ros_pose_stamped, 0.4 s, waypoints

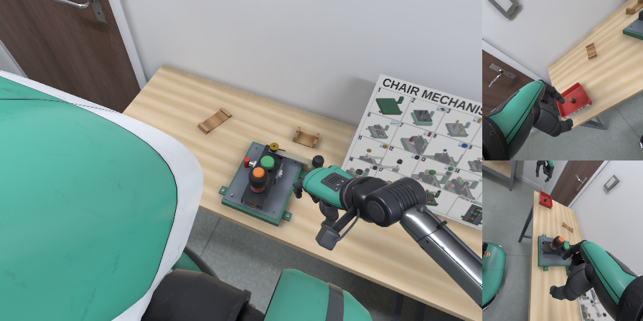R 324 -172 1043, 1 1 -100, 51 86 1, 42, tips 15 7 124, 15 86 126, 6 43 74, -10 40 66, -21 39 59. L 322 389 975, 1 0 -100, -100 0 -1, 24, tips 15 -20 124, 15 -73 126, 6 -44 74, -10 -40 66, -22 -39 60. Base. Camera 9 -166 1664, 49 23 -84, 41 -91 -1
right_pose: {position: {x: 0.3236, y: -0.1719, z: 1.0433}, orientation: {x: 0.265, y: 0.964, z: 0.005, w: 0.003}}
right_gripper: {position: 0.0425}
right_thumb: {thumb_x: 0.0148, thumb_y: 0.0072, thumb_z: 0.1242}
right_index: {index_x: 0.0148, index_y: 0.0862, index_z: 0.1256}
right_middle: {middle_x: 0.0064, middle_y: 0.0432, middle_z: 0.0742}
right_ring: {ring_x: -0.0102, ring_y: 0.0404, ring_z: 0.0658}
right_little: {little_x: -0.0209, little_y: 0.0385, little_z: 0.0590}
left_pose: {position: {x: 0.3221, y: 0.3888, z: 0.9750}, orientation: {x: -0.709, y: 0.706, z: -0.003, w: 0.001}}
left_gripper: {position: 0.0235}
left_thumb: {thumb_x: 0.0152, thumb_y: -0.0201, thumb_z: 0.1244}
left_index: {index_x: 0.0151, index_y: -0.0735, index_z: 0.1259}
left_middle: {middle_x: 0.0058, middle_y: -0.0439, middle_z: 0.0742}
left_ring: {ring_x: -0.0096, ring_y: -0.0401, ring_z: 0.0659}
left_little: {little_x: -0.0216, little_y: -0.0392, little_z: 0.0595}
base: {forward: 0.0000, left: 0.0000, turn_left: 0.000}

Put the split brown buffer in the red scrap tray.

right_pose: {position: {x: 0.3245, y: -0.1715, z: 1.0431}, orientation: {x: 0.265, y: 0.964, z: 0.005, w: 0.002}}
right_gripper: {position: 0.0423}
right_thumb: {thumb_x: 0.0147, thumb_y: 0.0074, thumb_z: 0.1242}
right_index: {index_x: 0.0150, index_y: 0.0858, index_z: 0.1249}
right_middle: {middle_x: 0.0064, middle_y: 0.0432, middle_z: 0.0744}
right_ring: {ring_x: -0.0103, ring_y: 0.0402, ring_z: 0.0658}
right_little: {little_x: -0.0205, little_y: 0.0386, little_z: 0.0591}
left_pose: {position: {x: 0.3190, y: 0.3876, z: 0.9769}, orientation: {x: -0.708, y: 0.706, z: -0.002, w: -0.003}}
left_thumb: {thumb_x: 0.0153, thumb_y: -0.0198, thumb_z: 0.1244}
left_index: {index_x: 0.0150, index_y: -0.0733, index_z: 0.1259}
left_middle: {middle_x: 0.0057, middle_y: -0.0439, middle_z: 0.0744}
left_ring: {ring_x: -0.0097, ring_y: -0.0404, ring_z: 0.0655}
left_little: {little_x: -0.0215, little_y: -0.0393, little_z: 0.0595}
base: {forward: 0.0002, left: 0.0000, turn_left: 0.000}
